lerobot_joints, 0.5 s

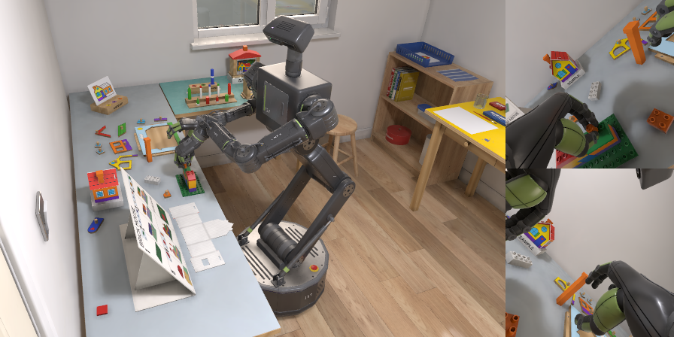R joints -39 31 10 131 -39 -31 60, 378 -382 110, 64 -30 -71, 73 -6 68, 55, tips 15 12 124, 24 81 125, 6 81 125, -10 40 66, -22 39 60. L joints 61 -12 -87 81 24 -86 78, 416 -203 81, 1 -1 -100, -97 24 -1, 5, tips 16 -36 123, 24 -56 125, 5 -58 124, -10 -43 56, -22 -42 51. Torso joints 395. Base. Camera 1033 1226 1109, -47 -68 -56, -84 54 3
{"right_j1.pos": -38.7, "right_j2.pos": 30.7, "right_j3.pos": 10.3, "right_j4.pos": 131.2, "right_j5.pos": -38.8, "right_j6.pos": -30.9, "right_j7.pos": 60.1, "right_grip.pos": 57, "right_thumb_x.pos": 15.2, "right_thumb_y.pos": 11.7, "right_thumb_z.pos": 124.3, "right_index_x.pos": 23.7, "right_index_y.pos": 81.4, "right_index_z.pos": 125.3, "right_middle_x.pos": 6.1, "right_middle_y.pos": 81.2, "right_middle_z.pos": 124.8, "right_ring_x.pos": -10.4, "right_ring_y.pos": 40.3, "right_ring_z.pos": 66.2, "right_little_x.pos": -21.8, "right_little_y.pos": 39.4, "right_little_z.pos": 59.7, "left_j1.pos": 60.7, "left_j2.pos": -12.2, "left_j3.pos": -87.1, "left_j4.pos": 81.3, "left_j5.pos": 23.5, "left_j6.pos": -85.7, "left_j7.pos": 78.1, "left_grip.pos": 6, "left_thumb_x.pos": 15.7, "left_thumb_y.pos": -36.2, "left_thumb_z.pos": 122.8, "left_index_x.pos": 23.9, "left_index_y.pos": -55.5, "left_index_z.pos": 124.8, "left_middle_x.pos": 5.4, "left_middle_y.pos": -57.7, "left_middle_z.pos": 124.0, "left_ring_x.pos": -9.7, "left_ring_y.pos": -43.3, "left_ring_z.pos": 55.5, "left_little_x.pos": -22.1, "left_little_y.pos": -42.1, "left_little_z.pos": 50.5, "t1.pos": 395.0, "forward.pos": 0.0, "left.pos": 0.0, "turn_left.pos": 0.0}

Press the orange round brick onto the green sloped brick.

{"right_j1.pos": -38.7, "right_j2.pos": 30.8, "right_j3.pos": 10.3, "right_j4.pos": 131.1, "right_j5.pos": -38.7, "right_j6.pos": -30.9, "right_j7.pos": 60.1, "right_grip.pos": 57, "right_thumb_x.pos": 15.3, "right_thumb_y.pos": 11.8, "right_thumb_z.pos": 124.3, "right_index_x.pos": 23.6, "right_index_y.pos": 81.5, "right_index_z.pos": 125.3, "right_middle_x.pos": 6.1, "right_middle_y.pos": 81.1, "right_middle_z.pos": 124.8, "right_ring_x.pos": -10.5, "right_ring_y.pos": 40.3, "right_ring_z.pos": 65.4, "right_little_x.pos": -21.5, "right_little_y.pos": 39.4, "right_little_z.pos": 59.7, "left_j1.pos": 59.9, "left_j2.pos": -12.2, "left_j3.pos": -87.7, "left_j4.pos": 80.2, "left_j5.pos": 23.1, "left_j6.pos": -84.6, "left_j7.pos": 77.9, "left_grip.pos": 0, "left_thumb_x.pos": 18.5, "left_thumb_y.pos": -58.6, "left_thumb_z.pos": 113.1, "left_index_x.pos": 21.1, "left_index_y.pos": -43.6, "left_index_z.pos": 119.7, "left_middle_x.pos": 5.3, "left_middle_y.pos": -46.9, "left_middle_z.pos": 118.4, "left_ring_x.pos": -9.8, "left_ring_y.pos": -43.5, "left_ring_z.pos": 55.4, "left_little_x.pos": -21.7, "left_little_y.pos": -42.1, "left_little_z.pos": 50.5, "t1.pos": 394.9, "forward.pos": 0.1, "left.pos": 0.0, "turn_left.pos": 0.0}
